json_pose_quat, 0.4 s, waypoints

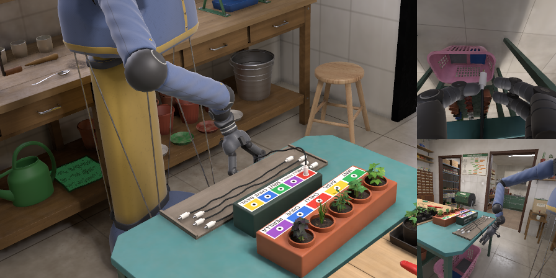R 587 -205 708, 47 -2 -88, 27 96 12, 24, tips 0 -24 159, 15 22 160, -15 22 160. Base. Camera 1501 -1843 1878, -49 73 -47, 85 52 -7
{"arm": {"position": [0.587, -0.205, 0.708], "rotation": [0.244, 0.146, 0.959, 0.025], "gripper": 0.024, "thumb": [0.000, -0.024, 0.159], "index": [0.015, 0.022, 0.160], "middle": [-0.015, 0.022, 0.160]}, "base": [0.000, 0.000, 0.000]}

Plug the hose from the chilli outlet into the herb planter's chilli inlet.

{"arm": {"position": [0.588, -0.205, 0.709], "gripper": 0.013, "thumb": [0.000, -0.018, 0.159], "index": [0.015, 0.017, 0.160], "middle": [-0.015, 0.017, 0.160]}}
